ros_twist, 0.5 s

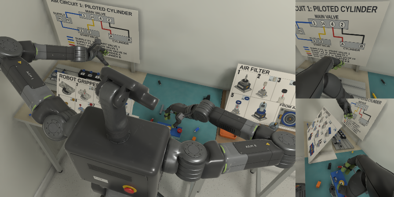R 312 -103 182, -17 26 -95, 70 71 7, 33, tips 15 22 124, 24 71 125, 6 71 125, -10 40 66, -21 39 60. L 531 302 271, 29 -51 -81, -87 -50 0, 96, tips 15 12 123, 21 -106 124, 4 -106 125, -13 -107 122, -28 -104 102. Base. Camera -355 -198 1159, 61 19 -77, 30 -95 0

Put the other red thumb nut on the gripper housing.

right_twist: {linear: {x: -0.059, y: -0.214, z: -0.156}, angular: {x: -0.20, y: -0.26, z: 0.14}}
right_gripper: {position: 0.033}
right_thumb: {thumb_x: 0.000, thumb_y: 0.000, thumb_z: 0.000}
right_index: {index_x: 0.000, index_y: 0.000, index_z: 0.000}
right_middle: {middle_x: 0.000, middle_y: 0.000, middle_z: 0.000}
right_ring: {ring_x: 0.000, ring_y: 0.000, ring_z: 0.000}
right_little: {little_x: 0.000, little_y: 0.000, little_z: 0.000}
left_twist: {linear: {x: -0.001, y: -0.001, z: 0.001}, angular: {x: 0.00, y: 0.00, z: 0.00}}
left_gripper: {position: 0.096}
left_thumb: {thumb_x: 0.000, thumb_y: 0.000, thumb_z: 0.000}
left_index: {index_x: 0.000, index_y: 0.000, index_z: 0.000}
left_middle: {middle_x: 0.000, middle_y: 0.000, middle_z: 0.000}
left_ring: {ring_x: 0.000, ring_y: 0.000, ring_z: 0.000}
left_little: {little_x: 0.000, little_y: 0.000, little_z: 0.000}
cmd_vel: {linear: {x: 0.000, y: 0.000}, angular: {z: 0.000}}
